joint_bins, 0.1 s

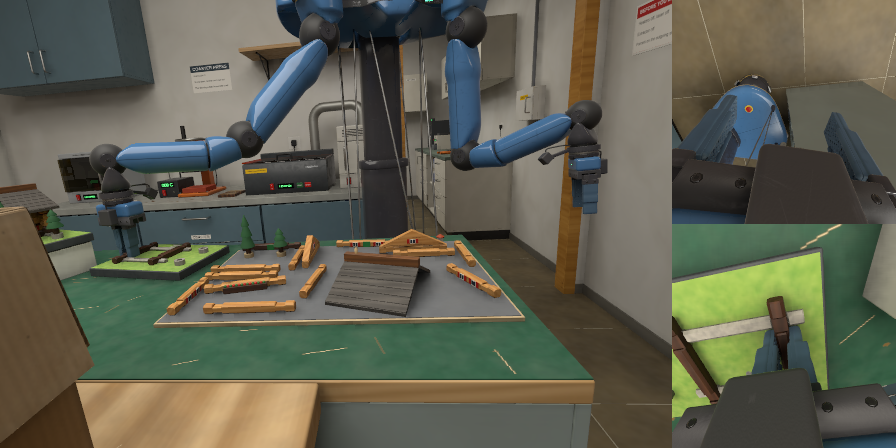R joints 69 37 55 0 -92 -46, 285 -742 37, 0 0 -100, -39 -92 0, 13. L joints 35 -5 118 0 -108 27, 352 405 57, 7 5 -100, 88 -47 4, 94. Torso joints 789. Base. Camera 1175 -316 271, -97 9 -23, 11 99 -7

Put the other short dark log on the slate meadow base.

128 128 128 128 128 128 70 128 128 128 128 128 128 255 128 128 128 128
